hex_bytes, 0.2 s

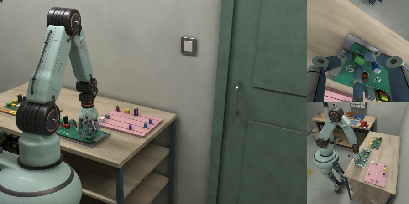R -295 873 1606, -1 100 0, -88 -1 48, 27, tips 0 -21 146, 19 11 146, -19 11 146. Base. Camera 918, 0 40 92, 100 -1 0

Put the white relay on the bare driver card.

7C98196B3800800800CE48008008008008008007F4808802800800800
